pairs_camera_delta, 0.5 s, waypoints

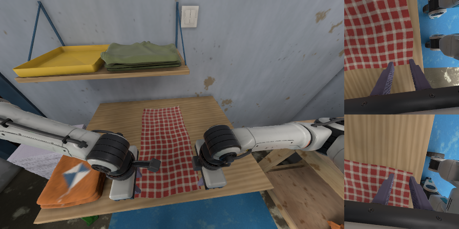R 105 236 441, -1 68 74, 11 73 -67, 41. L -127 253 423, 0 68 73, 10 73 -68, 40. Base. Head -6 43. Camera 1379, 0 -73 -68

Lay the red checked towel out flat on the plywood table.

R: position x=+0 y=+11 z=-6 rotation rx=-1.5 ry=+0.0 rz=+0.0 | L: position x=+2 y=+11 z=-7 rotation rx=-1.0 ry=+0.0 rz=+0.1 | base forward=+0 left=+0 turn_left=+0.0
